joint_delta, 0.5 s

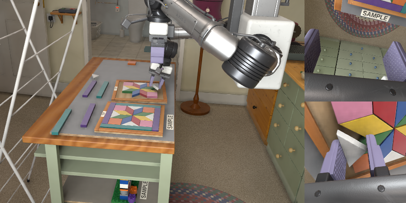R joints 82 20 -90 121 67 -94 8, 415 -8 911, 25 1 -97, 97 2 25, 32. L joints 115 68 -87 111 110 -111 47, 419 368 1156, 0 0 -100, 0 -100 0, 94. Torso joints 268. Base. Camera 431 1311 1419, 0 -91 -41, -100 -2 5

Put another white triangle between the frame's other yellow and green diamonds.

R487499489495482508500499
